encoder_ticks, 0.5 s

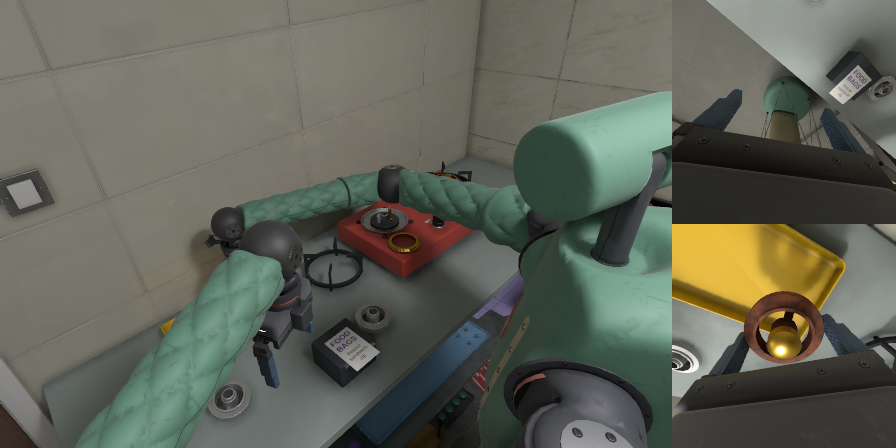R joints 76 37 -77 93 79 -95 42, 843 -162 103, 0 0 -100, 21 -98 0, 99. L joints 99 51 -78 138 108 -98 90, 486 147 319, 0 0 -100, 0 -100 0, 110. Torso joints 634. Base. Camera 193 521 863, 38 -75 -54, -91 -40 -7
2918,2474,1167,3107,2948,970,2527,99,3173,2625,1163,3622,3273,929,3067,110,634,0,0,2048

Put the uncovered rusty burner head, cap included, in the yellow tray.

2928,2332,1149,2957,2923,988,2492,89,3173,2625,1163,3623,3274,929,3068,110,634,0,0,2048
